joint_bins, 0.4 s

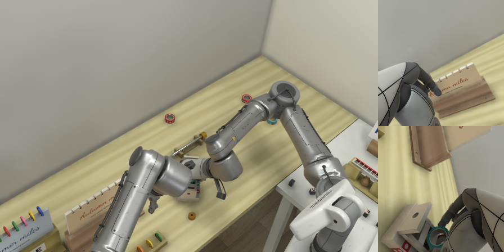R joints 81 60 -66 129 -129 90 -132, 543 -159 61, 25 -40 -88, 88 48 3, 23, tips 14 22 134, 17 74 135, 7 49 68, -11 47 60. L joints 100 64 -55 111 -96 97 -112, 526 128 272, 0 0 -100, -100 0 0, 43, tips 12 -10 134, 16 -92 135, 6 -47 80, -11 -44 72. Torso joints 501. Base. Camera 68 688 1321, 35 -60 -72, -82 -56 7

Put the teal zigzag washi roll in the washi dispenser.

138 105 109 137 100 166 133 20 128 128 129 128 128 128 128 128 128 128 128 128 128 128 128 128 128 128 128 107 128 128 128 128 128 128 128 128 128 128 128 128 128 128 128 128
